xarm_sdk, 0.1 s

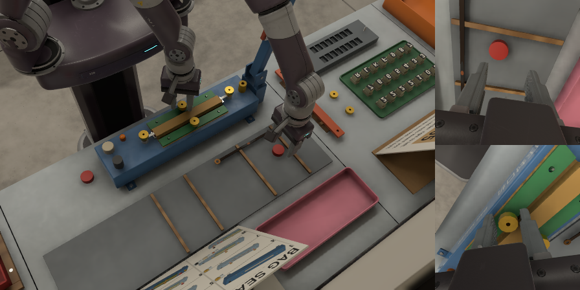R 293 78 84, 0 -1 -100, 64 77 -1, 34. L 539 239 78, -1 0 -100, 100 1 -1, 52. Base. Camera 868 -244 973, -40 32 -86, 56 83 5
right.set_servo_cartesian([293.3, 78.5, 83.8, -179.6, 0.1, 140.0])
right.set_gripper_position(304)
left.set_servo_cartesian([538.9, 239.4, 78.4, -179.6, 0.2, 90.5])
left.set_gripper_position(466)
base.move(0.0, 0.0, 0.0)

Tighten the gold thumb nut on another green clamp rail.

right.set_servo_cartesian([293.3, 78.7, 84.0, -179.5, 0.0, 169.6])
left.set_servo_cartesian([539.0, 239.3, 78.3, -179.6, 0.1, 90.5])
base.move(-0.2, 0.1, 0.0)
